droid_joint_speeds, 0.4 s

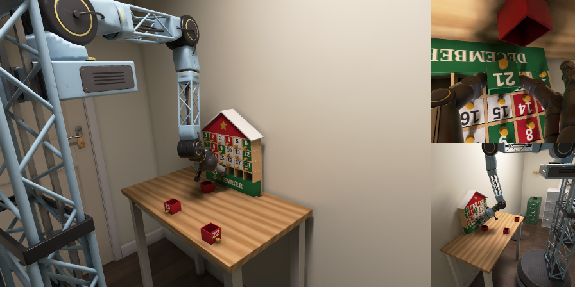R joints -6 83 -5 110 -6 -65 -76, 709 39 103, 77 12 -63, -4 99 14, 46, tips 0 -36 176, 30 99 175, 0 33 177, -30 98 175. Torso joints 858. Camera -294 -697 562, 78 57 -25, 57 -82 -7

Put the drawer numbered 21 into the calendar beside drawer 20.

[0.01, -0.08, 0.02, -0.03, 0.04, 0.24, 0.06, 0.80, 0.000, 0.000, 0.000, 0.000, 0.000, 0.000, 0.000, 0.000, 0.000, 0.000, 0.000, 0.000, 0.000]
